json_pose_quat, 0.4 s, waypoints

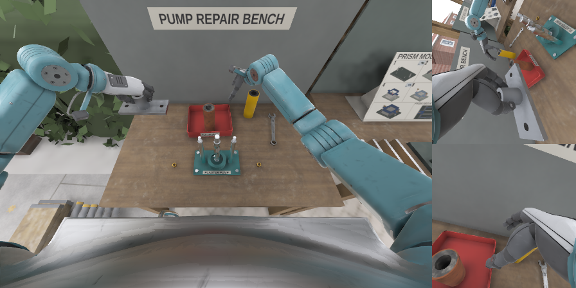R 667 -78 223, 10 41 -90, 97 -24 0, 86, tips 15 -4 124, 21 97 125, 4 97 125. L 505 261 310, 47 17 -87, -34 94 0, 33, tips 15 -23 124, 20 -71 126, 4 -71 125. Base. Head 0 58. Camera 112 0 651, 53 0 -85, 0 -100 0
{"right": {"position": [0.667, -0.078, 0.223], "rotation": [0.136, -0.768, -0.602, -0.171], "gripper": 0.086, "thumb": [0.015, -0.004, 0.124], "index": [0.021, 0.097, 0.125], "middle": [0.004, 0.097, 0.125]}, "left": {"position": [0.505, 0.261, 0.310], "rotation": [0.253, -0.165, 0.952, 0.043], "gripper": 0.033, "thumb": [0.015, -0.023, 0.124], "index": [0.020, -0.071, 0.126], "middle": [0.004, -0.071, 0.125]}, "base": [0.000, 0.000, 0.000], "head": [-0.001, 1.014]}

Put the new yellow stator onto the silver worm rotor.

{"right": {"position": [0.721, -0.198, 0.207], "rotation": [0.093, -0.884, -0.414, -0.196], "index": [0.021, 0.098, 0.125]}, "left": {"position": [0.504, 0.261, 0.312], "rotation": [0.254, -0.165, 0.952, 0.043], "gripper": 0.019, "thumb": [0.014, -0.042, 0.119], "index": [0.020, -0.060, 0.123], "middle": [0.005, -0.063, 0.123]}}
